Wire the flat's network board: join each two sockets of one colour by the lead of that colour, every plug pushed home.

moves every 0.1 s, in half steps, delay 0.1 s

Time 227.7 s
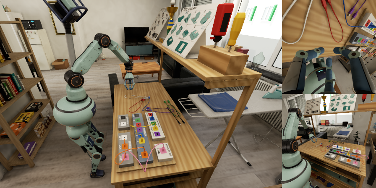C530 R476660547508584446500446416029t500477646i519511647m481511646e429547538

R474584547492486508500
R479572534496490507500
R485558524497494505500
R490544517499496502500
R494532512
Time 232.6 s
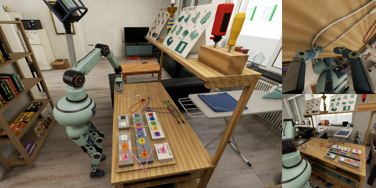C530 R445680581510581442513441420031t500475647i519511647m480511646e416564562

R500474498500500500500
R500486500
hold
hold
R507484496504496509500
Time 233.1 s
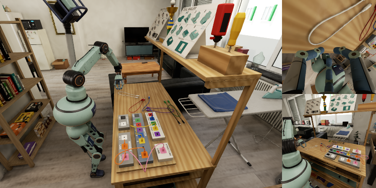C530 R445675580510581442513441420029t500477647i519511647m481511646e415561560

R519466492511494520500
R535464482517492529500
R549472474520488534500
R559480470526484539500
R561486469530482540500
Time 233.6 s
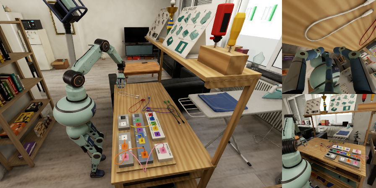C530 R453668576494588454533458415029t500477647i519511647m480511646e424553549

R559492470533480535500
R555496473536476533500
R551498474537474528500
R549500474540472523500
R549500472543470519500
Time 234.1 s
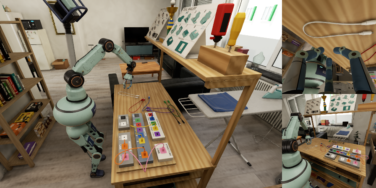C530 R469667569471594482560504420029t500477647i519511647m481511646e436552535

R547500473544470514500
R547500475545470508500
R546500475544470504500
R544500475545470498500
R546500475546470493500
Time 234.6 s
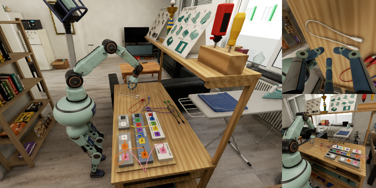C530 R480667563465593509576535445029t500477647i519511647m480511646e444552522

R544500475545470490500
R544502475543470484500
R543502474541470480500
R545500473540470476500
R547500475536472471500
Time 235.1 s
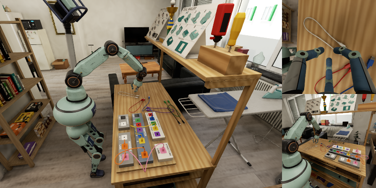C530 R492667557470588537591538484029t500477647i519511647m480511646e450554511

R547500475535474467500
R549502472533474464500
R550502470530474460500
R557502470525474457500
R561502469522476454500
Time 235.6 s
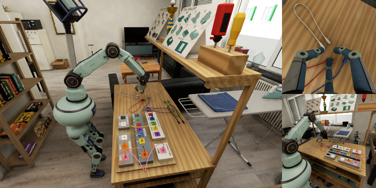C530 R507667550486581557599506516029t500477647i519511647m480511646e453556501

R565504469518480453500
R567508468512484456500
R564514477507490468500
R556520485504496481500
R538522497502500491500
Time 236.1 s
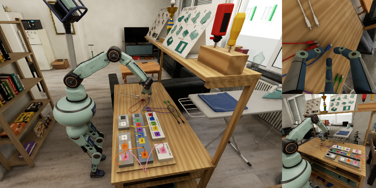C530 R524669543504575566591469529029t500477647i519511647m480511646e458563495

R521520503
R510514506
R505508503
hold
R500500500
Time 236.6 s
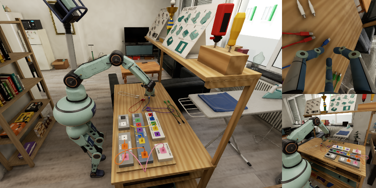C530 R529673543506574567590467529029t500477647i519511647m480511646e460568496

hold
hold
R499510513
R496522526
R496532536500498498500
R497536540
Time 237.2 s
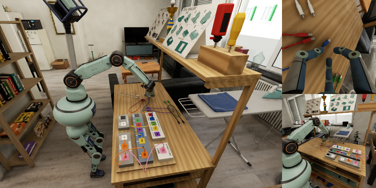C530 R528676547506574567590467529029t500477647i519511647m480511646e461570499

R496540536
R498538533
R500532525
R502522516
R502512508
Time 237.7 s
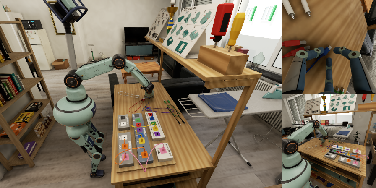C530 R528686555506574566589466530029t500477647i519511647m480511646e463577503

R500504502
hold
hold
hold
R500504500
R500508500500502502500
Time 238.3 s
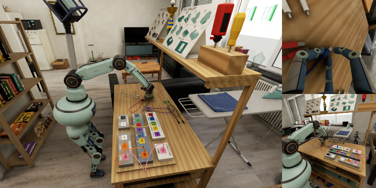C530 R528687556506574567589466530029t500477647i519511647m480511646e463578503

R500508500
R502506500
R502508501
R500500500
hold
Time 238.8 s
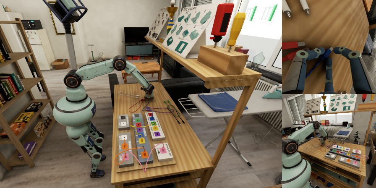C530 R528688556506574567590467529029t500478646i519511647m480511646e464579503

R500500500
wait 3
R500506498t500501500i499499500
R500510498t500504499i495497498m504497498
Rt500505498i493496497m506496497
Ri493496497m506496498
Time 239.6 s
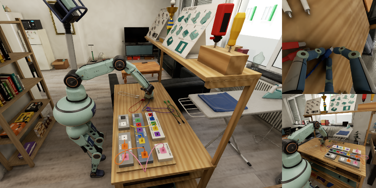C530 R527688556506574567590467529023t500482645i517510646m483510645e464579503

R502504501
Rt500501500
hold
Rm502498499
hold
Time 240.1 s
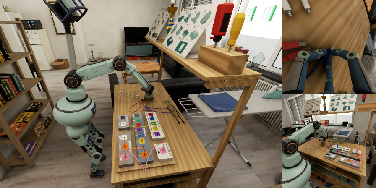C530 R528689556506574567590467529014t500484644i511507644m486509644e464579503

hold
R500496500
R500488500
R500476502i500500501m501498500
R500468500t500500501i502501502m499499501
R500476500i502501501
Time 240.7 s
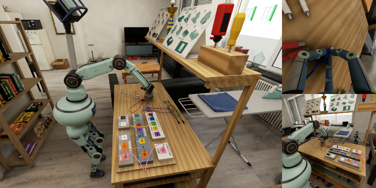C530 R528684556506574567590467529016t500483645i512507644m485508645e463576503

R500488500i501500500m501499499
Rt500502500i499499500m502499499
hold
hold
Rt500502499m502498500
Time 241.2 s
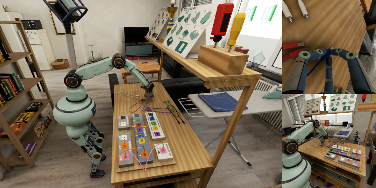C530 R528683556506574567590467529015t500484646i512507645m485508645e462575503

R500498500t500503499i498499499m504497499
R500490500t500505498i495497498m507495497
R500476500t500506497i495497497
R500456500i495497498m507494497
R500440500t500506498
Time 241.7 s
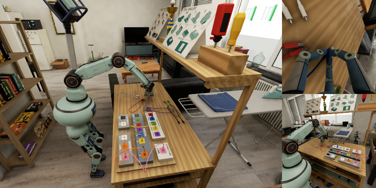C530 R528678556506574567590467529009t500485645i507504642m487509645e461571503

R500430500m506493496
R500426500
R500428500
R500434500
R498450500
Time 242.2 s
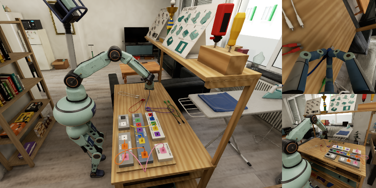C530 R528658556506574567590467529008t500485646i505503642m488508645e455559502

R498468500t500506497m504493497
R500486500
hold
hold
hold
R500500500
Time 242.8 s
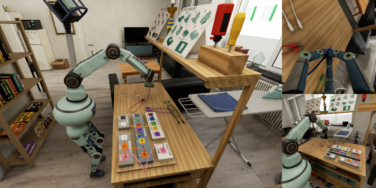C530 R528654556506574567590467529008t500485646i505503642m488509645e454556502

B500497500
Rm504492496 B500492500
B500487500
B500482500
B500477500
B500473500
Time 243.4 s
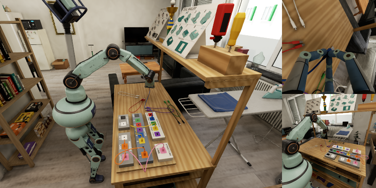C530 R529654548506574567590467529008t500485646i505503642m487508645e455556494

B500469500
B501466500
B501465500
B500465500
B500464500
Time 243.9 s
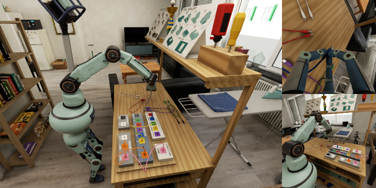C530 R532654530506574567590467529008t500485646i505503642m487508645e458556476

B500464500
B500466500
B500468500
B500471500
Rt501506497m504492497 B500475500
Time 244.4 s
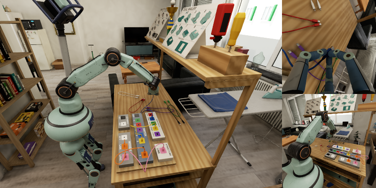C530 R535654514506574567590467529008t500485646i505503642m487508645e461556458

B500480500
B500485500
B500490500
B501495500
hold
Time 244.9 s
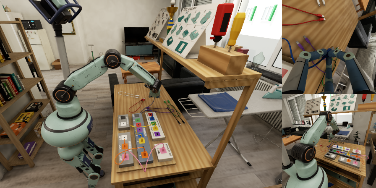C530 R536654505506574567590467529008t500485646i505503642m486507646e462557451

hold
hold
hold
hold
hold
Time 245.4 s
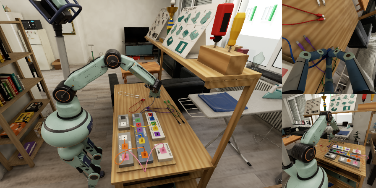C530 R536654505506574567590467529008t500485646i505503642m486507646e462557451

hold
R496482499500500498500
R489464498499502496500
R479458499494504493500
R469464497489508490500
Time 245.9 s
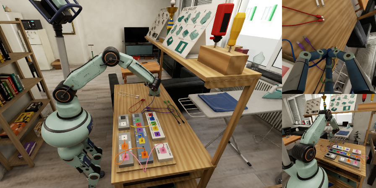C530 R534648505509575565589465528008t500485646i505503642m486507646e458550451

R460470495487510489500
R454478494483512490500
R449486493481512488500
R445492492480510486500
R443498493480508486500t501507497i498499499m508492495
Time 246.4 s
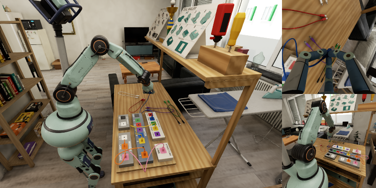C530 R521643503527582550587457525008t500485646i505503642m486507646e442534452

R443502493481508488500t501506497i501500500m506493496
R447508492484506491500
R453512492486502495500
R466514496492500500500
R477512497497500503500
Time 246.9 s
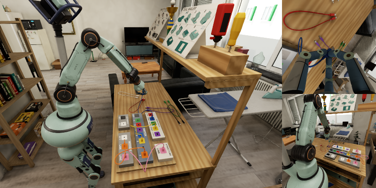C530 R510645501533586540585455527009t500485645i506503642m486508646e433528454

R485510499499500504500
R494508499
R500504498499500502500
hold
R500500500
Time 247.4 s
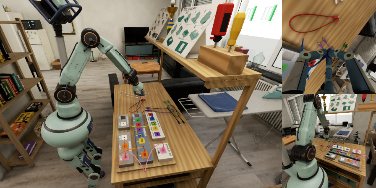C530 R508647500531587539586457527009t500485645i506503642m486508646e433528454

hold
hold
R500502502497500497500
R500506502491502490500
R500512502483504481500
R499512502477504472500
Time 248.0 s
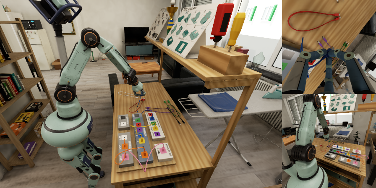C530 R508648501538586533583452529009t500485645i506503642m486508646e432527456

R499504502474506469500
R496496499476506467500i499500499m507493495
R493492497479504470500i499500500m506493497
R496492501485502479500
R498494500493500489500
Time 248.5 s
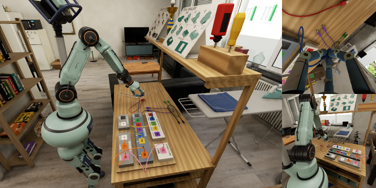C530 R508647500561578515569438537008t500485645i505503642m486508646e428527462

R500498498497500497500m506493496
R500500500
Rm507493496
hold
R498496492500502500500
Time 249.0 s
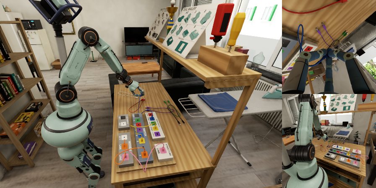C530 R508647500562577514568438538008t500485645i505503642m486508646e427527462

R498486476501504498500
R498476457499504496500
R498470439495500495500
R497472427488490493500
R498476420482480492500
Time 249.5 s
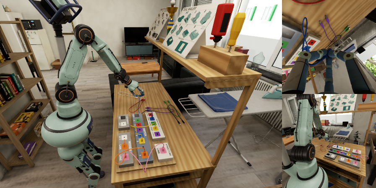C530 R507640488566575512565436541008t500485645i505503642m486508646e422522455

R498482420477474491500
R497488425477470491500
R497492433476470493500
R498494439476470495500
R499498441474470496500t500505498m506492496
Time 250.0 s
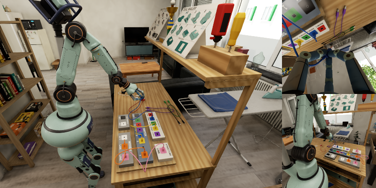C530 R507637468567573515546444569008t500485645i505503642m486508646e417519446

R499500441474470496500
R499500445475468498500t500506498m507492495
R499498445473468498500t500505498m507493496
R499498445473468498500t500507497i498499499m509492495
R499500445473468500500t500506497i499500499m507492495
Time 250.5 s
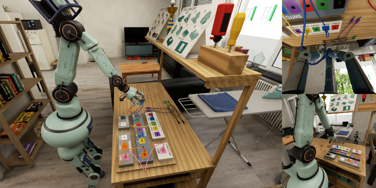C530 R507637453565575517521462590008t500485646i505503642m487508646e416518440

R500500447471468501500t500508496i498499498m509491494
R500498447469468501500t500510496i497498498m511490493
R499498445469466501500t500511494i495497497m513489491
R499498445469466501500t500512494i494497497m514487490
R499500443468466503500t500513493i494496496m516486488
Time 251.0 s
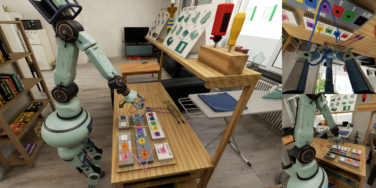C530 R506637438559579515491488599005t500486645i502501640m487508645e416518436

R501500442466466504500
R500506440464466504500i496498497
R500514440465466508500m516485488
R499532445466464512500
R501556452469462515500
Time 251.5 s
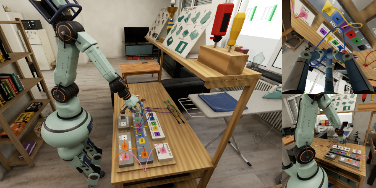C530 R506640422550586507459517590004t500486645i501501639m487508645e420519432

R502574463475466518500t500514492i497499499
R502580475486478520500
R501574487493488516500
R501562494498496511500t500512494i501500501m513486490
R500548498502500508500t500509495i504502503m510487492
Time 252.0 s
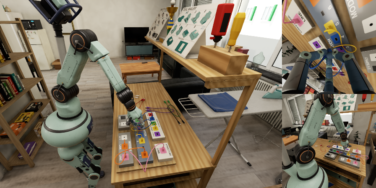C530 R506660415535593505440519578004t500486645i501501639m487508645e436529427

R500534498501500506500
R500522500501500504500i502502502
R500510500i499500500
R500504500t500506497i502501500m504492496
R500502500
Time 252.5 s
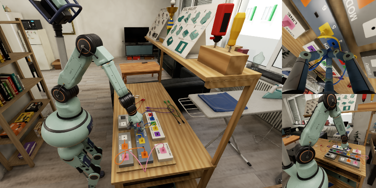C530 R506666415532594506439516578007t500485645i504503642m487508645e441532425

hold
hold
hold
R500502502498502500500
R502506501496506501500
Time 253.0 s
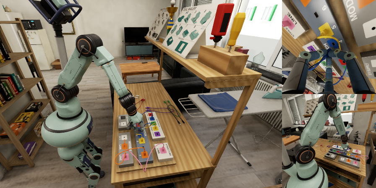C530 R506666415532595505440517578009t500485645i506503642m486508645e441533426

R503510503496506499500
R503510503496506499500
R503510503494506499500
R502510501
R500512502498502500500
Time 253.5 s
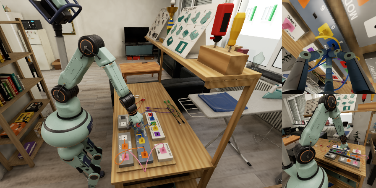C530 R507669416533594499444520580009t500485645i506503642m486508645e443534427

R500512500
R500512500
R500510500t500505498m508495497
R500508500
R500508500
